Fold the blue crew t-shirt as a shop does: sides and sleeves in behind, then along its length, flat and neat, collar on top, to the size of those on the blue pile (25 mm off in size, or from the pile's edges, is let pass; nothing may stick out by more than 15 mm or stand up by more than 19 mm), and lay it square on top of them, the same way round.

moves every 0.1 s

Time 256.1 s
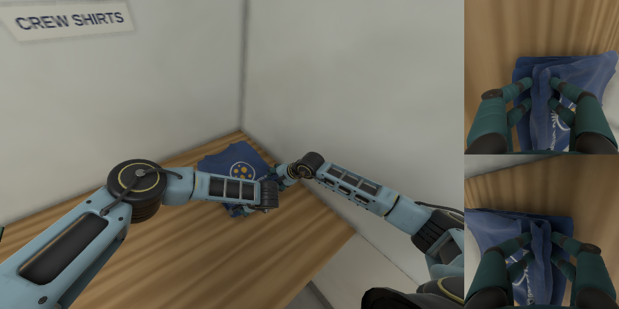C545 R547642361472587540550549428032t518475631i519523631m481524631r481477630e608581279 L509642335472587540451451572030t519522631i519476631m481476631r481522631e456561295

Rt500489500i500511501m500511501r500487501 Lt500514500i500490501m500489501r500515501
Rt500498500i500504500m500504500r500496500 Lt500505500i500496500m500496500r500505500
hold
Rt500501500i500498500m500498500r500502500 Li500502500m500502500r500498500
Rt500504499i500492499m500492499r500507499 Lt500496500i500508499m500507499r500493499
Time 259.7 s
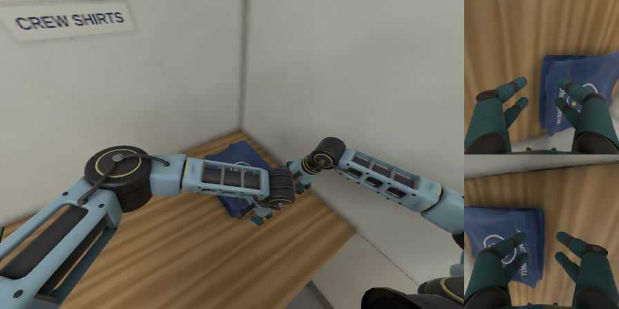C545 R555624346482595527554532422044t518470631i519530631m481530631r481470631e617569275 L517624320482595527446468578044t519530631i519470631m481470631r481530631e453554297

R499475497501500501500 L498476497501500501500
R498476497 L498476497
R498478498501500501500 L498477498501500501500
R499482498 L498482498501500501500
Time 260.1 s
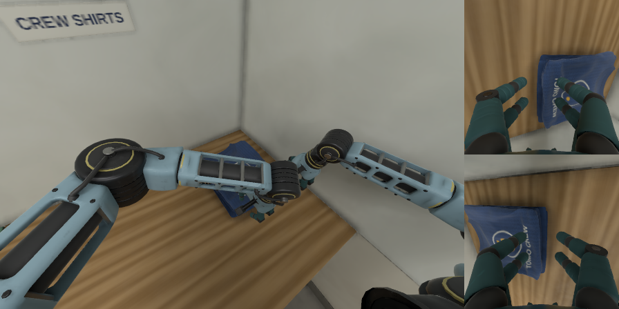C545 R555616346481594528553533422044t518470631i519530631m481530631r481470631e618566275 L517617319482594527447467578044t519530631i519470631m481470631r481530631e452550297

hold
L499495499
hold
hold
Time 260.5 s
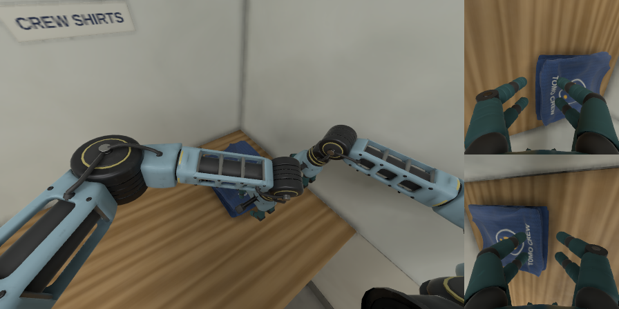C545 R555614346481594528553534422044t518470631i519530631m481530631r481470631e618565275 L517614319481594528447466578044t519530631i519470631m481470631r481530631e452548297

hold
R497499502t500488500i500512500m500512500r500488500 L497499502499500499500t500512500i500488500m500488500r500511500
R494499506499500499500t500476500i500524500m500524500r500476500 L494499506t500523500i500476500m500476500r500523500
R492500510498500498500t500469500i500534500m500534500r500466500 L491500509498500498500t500532500i500467500m500467500r500533500
R491501512497500497500t500479500i500526500m500526500 L490501512497500498500t500522500
